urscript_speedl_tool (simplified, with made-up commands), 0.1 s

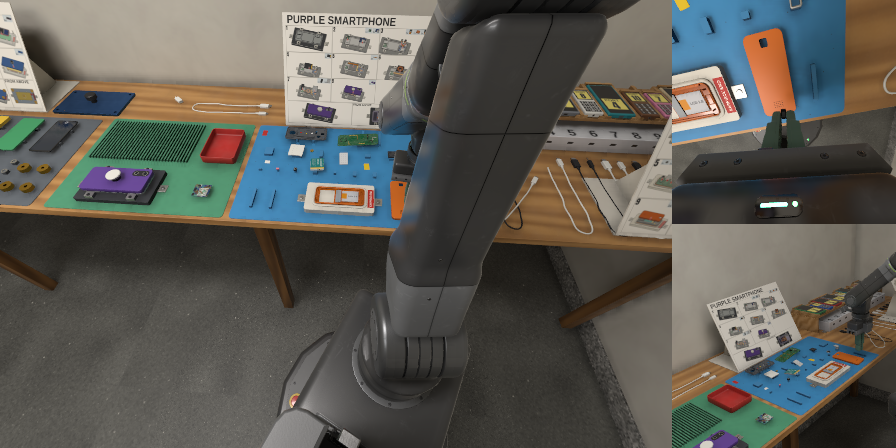R 175 532 456, 0 100 0, 98 0 -19, 7. Base. Camera 598, 0 81 58, 100 0 0

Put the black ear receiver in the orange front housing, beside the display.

speedl(in_tool([0.039, -0.220, 0.009, 0.01, -0.01, -0.22]), a=5)
rq_move(237)
set_base([0.000, 0.000, 0.00])
